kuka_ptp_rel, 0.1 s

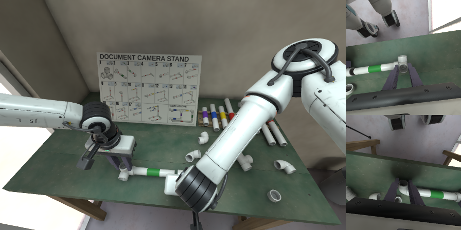R joints 98 14 -126 134 -123 76 -37, 317 -94 22, 33 -9 -94, 26 97 0, 32. L joints 106 28 -124 110 -86 60 -118, 411 123 50, 2 0 -100, 25 97 1, 32. Torso joints 383. Base. Head -10 44. Camera 151 -14 536, 71 -12 -69, -17 -98 0

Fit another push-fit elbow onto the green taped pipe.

R: PTP_REL {A1 -0.04, A2 -0.42, A3 0.19, A4 -0.38, A5 0.47, A6 0.13, A7 -0.16}
R: GRIP(22.5)
L: GRIP(22.3)
